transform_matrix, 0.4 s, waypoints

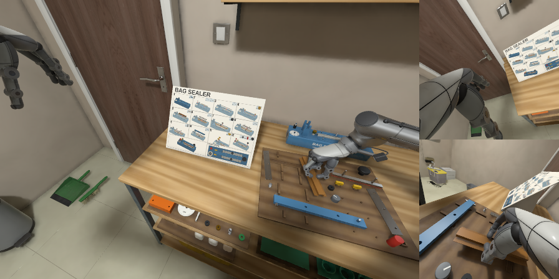R 552 -373 49, -22 9 -97, 18 98 5, 3, tips 17 36 122, 20 64 124, 7 48 68, -11 45 61. L 472 399 414, 0 0 -100, -100 0 0, 104, tips 9 10 133, 25 -112 135, 6 -113 135, -11 -113 131. Base. Camera 139 5 568, 76 5 -65, 6 -100 0
right matrix: -0.960 0.175 -0.219 0.552 0.160 0.983 0.086 -0.373 0.230 0.048 -0.972 0.049; gripper: 0.003; thumb: 0.017 0.036 0.122; index: 0.020 0.064 0.124; middle: 0.007 0.048 0.068; ring: -0.011 0.045 0.061
left matrix: 0.000 -1.000 -0.002 0.472 -1.000 0.000 0.000 0.399 0.000 0.002 -1.000 0.414; gripper: 0.104; thumb: 0.009 0.010 0.133; index: 0.025 -0.112 0.135; middle: 0.006 -0.113 0.135; ring: -0.011 -0.113 0.131
base: 0.000 0.000 0.000

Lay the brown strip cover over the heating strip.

right matrix: -0.946 0.241 -0.215 0.560 0.224 0.969 0.101 -0.379 0.233 0.047 -0.971 0.059; gripper: 0.000; thumb: 0.018 0.049 0.118; index: 0.021 0.051 0.117
left matrix: 0.000 -1.000 -0.001 0.473 -1.000 0.000 0.000 0.399 0.000 0.001 -1.000 0.413
base: 0.000 0.001 -0.001
